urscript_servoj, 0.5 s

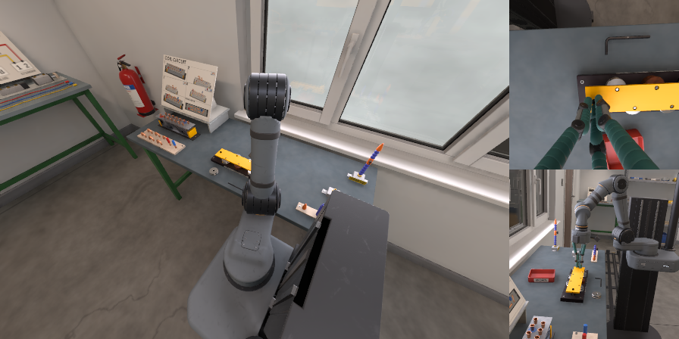R joints 73 -9 7 129 -13 50 -28, 223 -382 58, 0 -1 -100, 75 66 0, 8. Torso joints 628. Base. Head -59 49. Camera -20 103 669, 34 -56 -75, -86 -51 0
servoj([1.2698, -0.1633, 0.1220, 2.2538, -0.2314, 0.8811, -0.4843])
rq_move(238)
set_torso([0.628])
set_base([0.000, 0.000, 0.0000])
set_head([-1.0311, 0.8545])

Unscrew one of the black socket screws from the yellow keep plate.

servoj([1.4307, -0.4185, 0.1456, 2.2202, -0.2368, 0.8930, -1.5604])
rq_move(255)
